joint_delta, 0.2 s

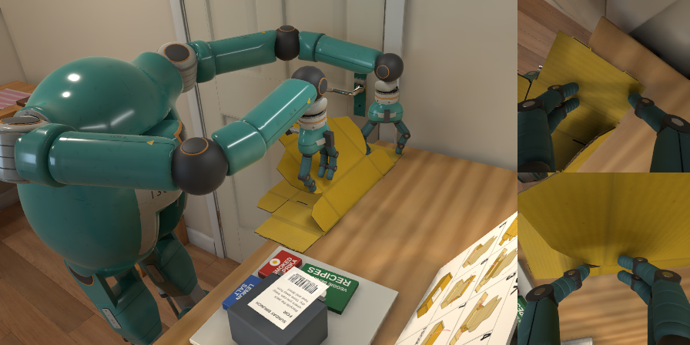R joints 99 12 -62 72 81 -93 2, 449 143 968, 4 10 -99, 23 97 11, 37, tips 0 -28 145, 12 27 146, -12 26 147. L joints 77 74 -69 71 94 -82 -150, 532 450 899, -1 1 -100, 96 27 -1, 66, tips 0 42 146, 12 -41 147, -12 -41 146. Torso joints 468. Base. Camera 736 -666 1503, -41 76 -51, 90 43 -9

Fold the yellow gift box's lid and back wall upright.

R504497500494500499497501t500500500i500500500m500500500 L492493494499493513505501t500500500i500498500m500503502 T499 B500500500
